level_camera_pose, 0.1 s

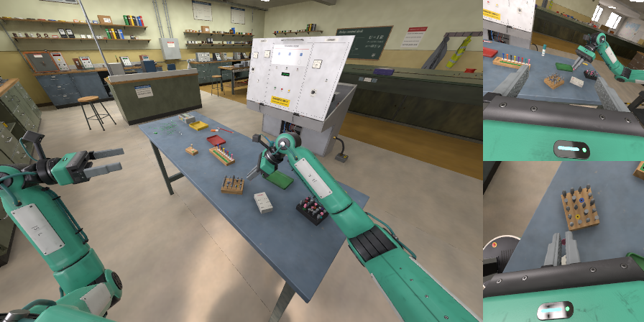R 37 436 499, -58 81 11, 19 1 98, 8. L -369 275 394, 86 7 51, 51 -14 -85, 110. Camera 564, 0 59 81, 100 0 0
R509609375442581511519501598008 L408569348586507551551486415110

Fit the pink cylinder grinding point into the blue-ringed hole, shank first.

R503609379444580521535500594001
